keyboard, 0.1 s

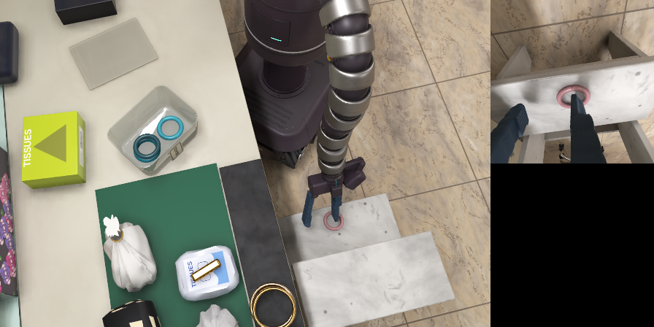R 263 1593 403, 12 88 -47, 97 0 24, 80. Camera 1876, -1 94 35, 100 1 0

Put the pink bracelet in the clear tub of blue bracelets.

> d8 r1 i3
